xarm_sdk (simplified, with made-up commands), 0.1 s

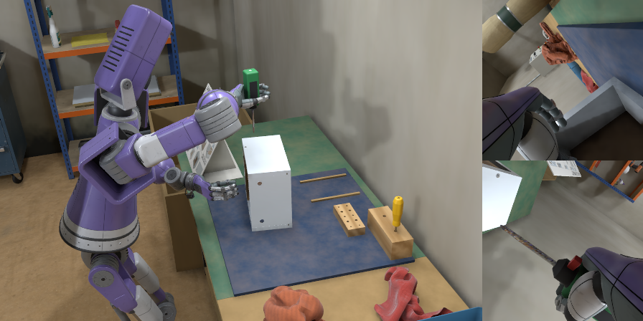R 499 73 1302, 100 0 -5, -1 100 -7, 0, tips 16 46 119, 21 59 121, 5 48 123, -12 58 121. L 363 55 990, 99 -7 7, 7 100 0, 46, tips 15 -16 124, 21 -77 125, 4 -77 125, -12 -78 122. Base. Camera 134 -1541 1999, 14 86 -49, 98 -20 -6
right.set_servo_cartesian([498.6, 73.2, 1301.6, -128.2, 85.0, -127.9])
right.set_gripper_position(0)
right.move_thumb(16.5, 46.0, 119.4)
right.move_index(20.5, 59.1, 121.1)
right.move_middle(4.9, 48.0, 122.8)
right.move_ring(-12.0, 58.5, 120.7)
left.set_servo_cartesian([362.6, 54.8, 989.5, -2.2, 85.7, -6.1])
left.set_gripper_position(409)
left.move_thumb(15.0, -16.1, 124.3)
left.move_index(20.7, -77.4, 125.0)
left.move_middle(3.8, -77.2, 125.1)
left.move_ring(-12.2, -78.3, 121.8)
base.move(0.0, 0.0, 0.0)

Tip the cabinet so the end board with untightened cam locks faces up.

right.set_servo_cartesian([508.9, 22.6, 1302.6, -128.2, 85.0, -130.4])
right.move_thumb(19.1, 80.9, 96.5)
right.move_index(20.3, 52.8, 119.0)
right.move_middle(4.9, 35.3, 116.4)
right.move_ring(-12.0, 55.1, 119.6)
left.set_servo_cartesian([365.9, 15.6, 981.4, -0.7, 82.8, -6.2])
left.set_gripper_position(411)
left.move_thumb(15.1, -15.9, 124.3)
left.move_index(20.6, -77.6, 125.0)
left.move_middle(3.8, -76.6, 125.6)
left.move_ring(-12.3, -78.1, 121.8)
base.move(0.2, 0.0, 0.0)
